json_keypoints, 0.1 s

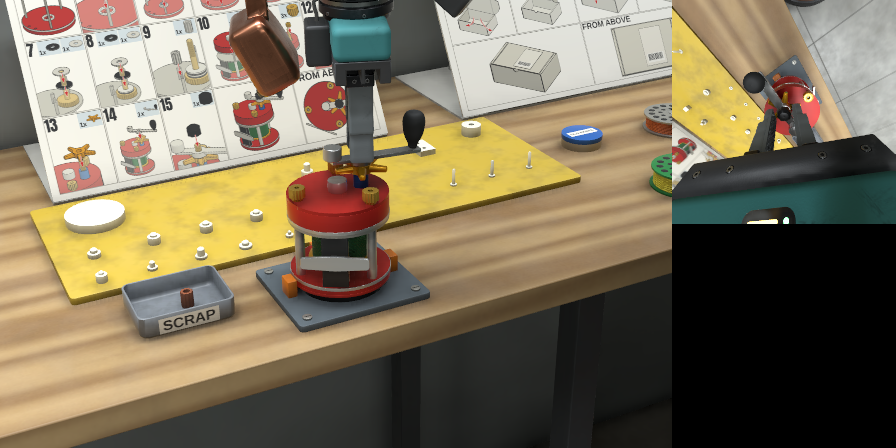R 577 278 145, 0 0 -100, -77 64 0, 24. Base. Camera -62 898 515, 66 -60 -45, -69 -73 -3
{"arm": {"points": [577.4, 278.8, 264.9, 594.2, 264.4, 144.9, 560.3, 292.5, 144.9]}, "base": [0.0, 0.0, 0.000]}

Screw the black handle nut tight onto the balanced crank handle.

{"arm": {"points": [577.5, 279.0, 265.3, 603.4, 277.8, 145.3, 551.4, 279.3, 145.3]}, "base": [-0.1, 0.0, 0.000]}
